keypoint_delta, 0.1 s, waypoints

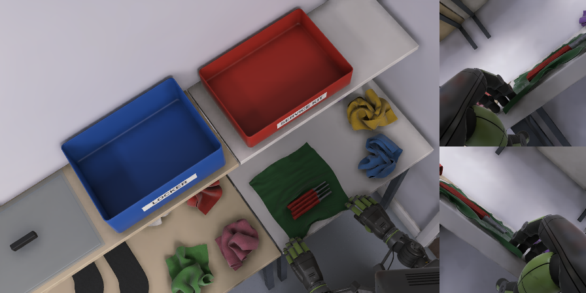R 241 1944 537, -46 70 54, -46 -71 53, 43, tips 15 23 125, 21 81 125, 4 81 126, -13 77 122, -28 76 109. L 64 1946 418, -31 71 64, 31 71 -63, 45, tips 15 -24 124, 21 -84 126, 4 -84 126, -12 -80 122, -27 -78 110. Base. Camera 1932, -9 92 37, 100 10 0

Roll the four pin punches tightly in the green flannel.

R500498501495490506509513490t501511498i500493499m500495499r500497499l500500500 L500499500496491506505510491t500499500i500514500m500508500r500508500l500507500 B501500500
